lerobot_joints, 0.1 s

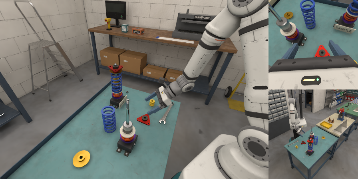R joints 11 27 139 98 44 20, 485 77 168, 39 63 -67, 85 -53 0, 98. Torso joints 476. Camera 112 446 652, 66 -47 -59, -56 -82 3
{"j1.pos": 10.6, "j2.pos": 26.9, "j3.pos": 138.7, "j4.pos": 97.7, "j5.pos": 44.3, "j6.pos": 19.6, "grip.pos": 89, "t1.pos": 476.5}

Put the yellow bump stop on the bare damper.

{"j1.pos": 15.7, "j2.pos": 28.2, "j3.pos": 136.6, "j4.pos": 100.8, "j5.pos": 43.2, "j6.pos": 20.6, "grip.pos": 89, "t1.pos": 476.4}
